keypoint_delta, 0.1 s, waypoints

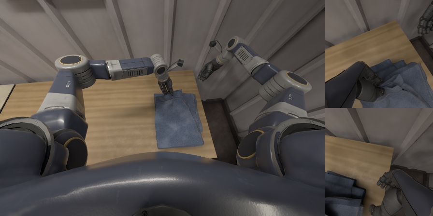R 260 574 471, -44 69 -58, 0 64 76, 53, tips 15 13 124, 21 81 125, 4 81 125, -12 81 121, -27 83 109. L 58 581 365, 36 80 -48, 11 -55 -83, 3, tips 14 -34 126, 21 -51 126, 4 -53 127, -13 -48 122, -28 -49 110. Base. Head 0 66. Camera 1565, 0 91 41, 100 0 0

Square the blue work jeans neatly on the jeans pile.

R499499499501499497501504504t500499500i500501500m500500500r500500500 L495509514499505506501499498t503476491i499513495m501509496r500501500l500499500 B500500500 E498496
